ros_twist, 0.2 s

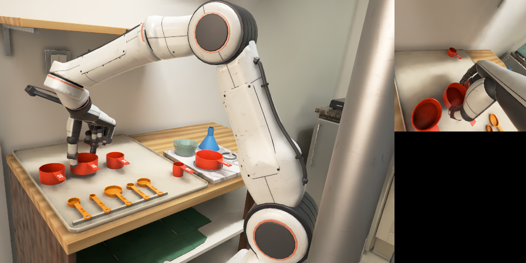R 699 23 946, 10 3 -99, 46 -89 2, 53, tips 22 14 177, 21 116 178, 9 62 93, -14 58 83, -31 58 74. Base. Camera -110 490 1328, 60 -75 -30, -76 -64 9

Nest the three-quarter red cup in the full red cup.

twist: {linear: {x: -0.058, y: -0.088, z: 0.148}, angular: {x: 0.00, y: 0.00, z: 0.00}}
gripper: {position: 0.038}
thumb: {thumb_x: 0.000, thumb_y: 0.000, thumb_z: 0.000}
index: {index_x: 0.000, index_y: 0.000, index_z: 0.000}
middle: {middle_x: 0.000, middle_y: 0.007, middle_z: -0.005}
ring: {ring_x: -0.005, ring_y: 0.007, ring_z: -0.003}
little: {little_x: 0.000, little_y: 0.000, little_z: 0.000}
cmd_vel: {linear: {x: 0.000, y: 0.000}, angular: {z: 0.00}}
